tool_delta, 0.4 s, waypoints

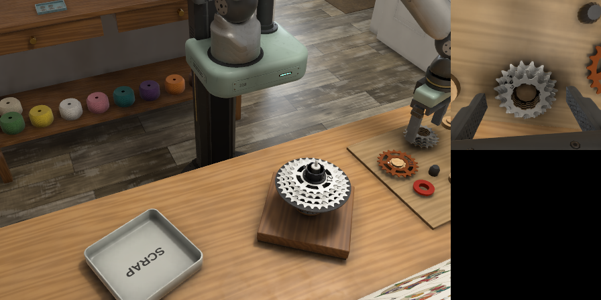R 461 666 829, 0 100 0, -79 0 -62, 93. Base. Camera 711, 0 66 75, 100 0 0

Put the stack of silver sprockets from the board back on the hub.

R500500516
